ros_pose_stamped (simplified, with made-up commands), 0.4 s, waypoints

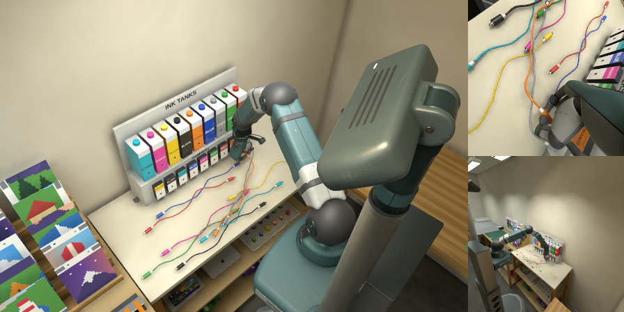R 568 -285 50, -1 -64 -76, 25 74 -63, 2, tips 18 33 107, 19 54 108, 6 46 62. Base. Camera -111 531 1197, 46 -50 -74, -73 -68 1
pose: {position: {x: 0.5679, y: -0.2850, z: 0.0499}, orientation: {x: 0.117, y: 0.932, z: -0.341, w: 0.040}}
gripper: {position: 0.0017}
thumb: {thumb_x: 0.0183, thumb_y: 0.0331, thumb_z: 0.1070}
index: {index_x: 0.0188, index_y: 0.0540, index_z: 0.1079}
middle: {middle_x: 0.0063, middle_y: 0.0457, middle_z: 0.0620}
base: {forward: 0.0000, left: 0.0000, turn_left: 0.000}

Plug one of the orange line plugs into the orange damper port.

pose: {position: {x: 0.5991, y: -0.2805, z: 0.0419}, orientation: {x: 0.015, y: 0.936, z: -0.346, w: 0.069}}
gripper: {position: 0.0000}
thumb: {thumb_x: 0.0202, thumb_y: 0.0528, thumb_z: 0.0952}
index: {index_x: 0.0249, index_y: 0.0320, index_z: 0.0890}
middle: {middle_x: 0.0063, middle_y: 0.0457, middle_z: 0.0619}
